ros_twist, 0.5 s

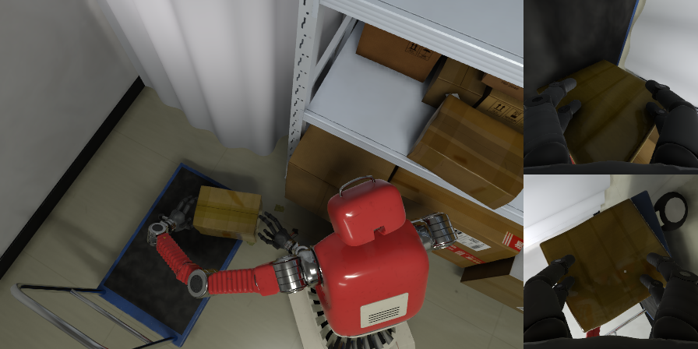R 430 266 279, 80 53 -28, -44 19 -88, 103, tips 18 -59 147, 18 60 147, -18 55 147, -18 -67 146. L 579 558 303, 45 -60 -66, 64 -30 71, 99, tips 18 58 147, 18 -58 147, -18 -55 146, -18 65 145. Camera 66 315 2025, 32 -6 -94, -27 -96 -3

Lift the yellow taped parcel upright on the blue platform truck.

right_twist: {linear: {x: -0.032, y: -0.068, z: 0.005}, angular: {x: -0.04, y: 0.04, z: 0.02}}
right_gripper: {position: 0.103}
right_thumb: {thumb_x: 0.000, thumb_y: 0.000, thumb_z: 0.000}
right_index: {index_x: 0.000, index_y: 0.000, index_z: 0.000}
right_middle: {middle_x: 0.000, middle_y: 0.004, middle_z: -0.002}
right_ring: {ring_x: 0.000, ring_y: -0.001, ring_z: -0.001}
left_twist: {linear: {x: 0.063, y: 0.033, z: 0.042}, angular: {x: 0.18, y: 0.00, z: 0.00}}
left_gripper: {position: 0.100}
left_thumb: {thumb_x: 0.000, thumb_y: 0.000, thumb_z: 0.000}
left_index: {index_x: 0.000, index_y: 0.000, index_z: 0.000}
left_middle: {middle_x: 0.000, middle_y: 0.001, middle_z: 0.000}
left_ring: {ring_x: 0.000, ring_y: -0.011, ring_z: 0.002}
